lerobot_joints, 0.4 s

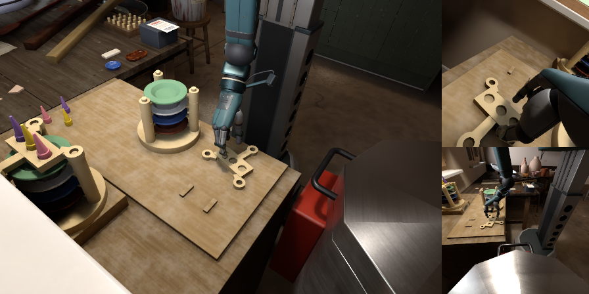R joints -20 81 112 -53 24, 452 174 778, 0 25 -97, 100 3 0, 31, tips 15 15 124, 15 78 126, 7 43 74. Torso joints 832. Camera 912 448 1294, -60 -40 -70, -60 80 5
{"j1.pos": -20.2, "j2.pos": 81.5, "j3.pos": 111.6, "j4.pos": -52.7, "j5.pos": 23.5, "grip.pos": 32, "thumb_x.pos": 15.1, "thumb_y.pos": 15.1, "thumb_z.pos": 124.4, "index_x.pos": 15.2, "index_y.pos": 78.4, "index_z.pos": 125.8, "middle_x.pos": 6.6, "middle_y.pos": 43.5, "middle_z.pos": 73.9, "t1.pos": 831.9}

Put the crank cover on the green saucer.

{"j1.pos": -24.1, "j2.pos": 79.3, "j3.pos": 111.7, "j4.pos": -48.1, "j5.pos": -5.2, "grip.pos": 20, "thumb_x.pos": 15.2, "thumb_y.pos": 22.5, "thumb_z.pos": 124.3, "index_x.pos": 15.3, "index_y.pos": 68.3, "index_z.pos": 125.2, "middle_x.pos": 6.6, "middle_y.pos": 43.5, "middle_z.pos": 73.7, "t1.pos": 832.0}
